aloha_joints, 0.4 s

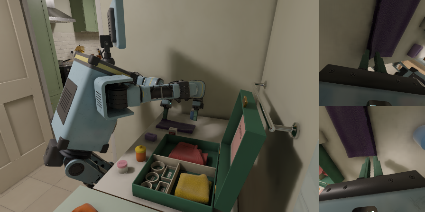R joints 116 13 -108 44 -79 98 -94, 608 -218 853, -30 -21 -93, 77 52 -37, 10. L joints 108 8 -96 70 -69 78 3, 481 -42 834, -37 -26 -89, -73 -51 45, 16. Torso joints 398. Base. Camera -239 -1013 1389, 53 77 -36, 82 -57 0
[1.891, 0.142, -1.668, 1.229, -1.208, 1.355, 0.053, 0.15, 2.027, 0.225, -1.884, 0.767, -1.386, 1.708, -1.649, 0.09, 0.398, 0.000, 0.000, 0.000]

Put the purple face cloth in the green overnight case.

[1.964, 0.158, -1.657, 1.264, -1.211, 1.399, 0.092, 0.19, 2.116, 0.362, -1.842, 1.012, -1.363, 1.671, -1.404, 0.18, 0.398, 0.000, 0.000, 0.000]
